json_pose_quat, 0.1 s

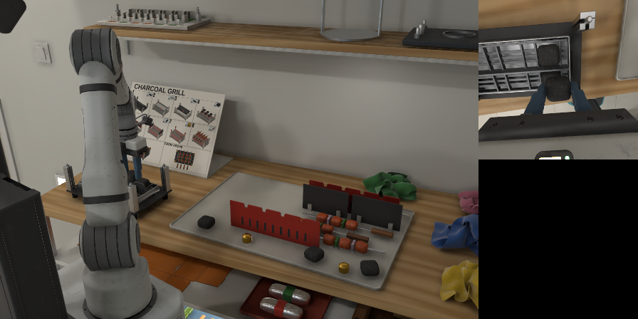R 393 330 983, 0 0 -100, 12 -99 0, 41. Base. Camera -457 -775 1638, 71 57 -42, 61 -79 -3
{"arm": {"position": [0.393, 0.330, 0.983], "rotation": [0.001, 0.998, 0.058, 0.000], "gripper": 0.041}, "base": [0.000, 0.000, 0.000]}

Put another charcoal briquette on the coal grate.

{"arm": {"position": [0.385, 0.384, 0.983], "rotation": [0.001, 0.999, 0.051, 0.002], "gripper": 0.030}}
